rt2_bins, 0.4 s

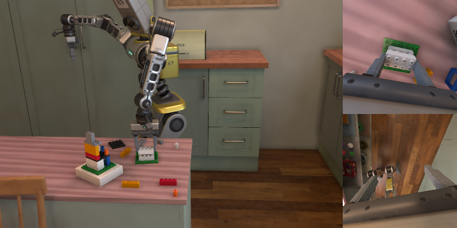R 389 -309 303, 0 0 -100, 0 -100 0, 110. L 177 496 54, 0 0 -100, 96 -27 0, 62. Base. Camera 484 1821 725, -28 -89 -36, -95 31 -3

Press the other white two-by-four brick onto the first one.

0 128 128 128 128 128 128 0 128 128 126 128 128 128 133 128 128 128
